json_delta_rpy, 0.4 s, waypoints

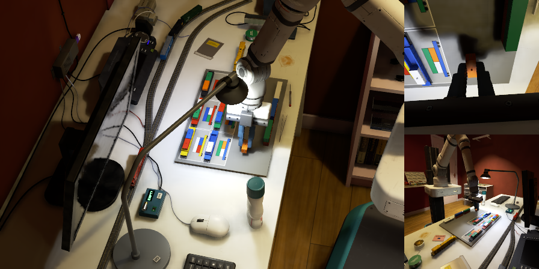R 526 104 46, -3 26 -96, -98 -21 -3, 14. Base. Camera 68 1209 1421, 31 -59 -75, -90 -43 -4

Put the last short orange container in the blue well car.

{"arm": {"position": {"x": 72.3, "y": 1.2, "z": 23.7}, "rotation": {"roll": 1.7, "pitch": -8.4, "yaw": -0.1}, "grip": 0.10}}
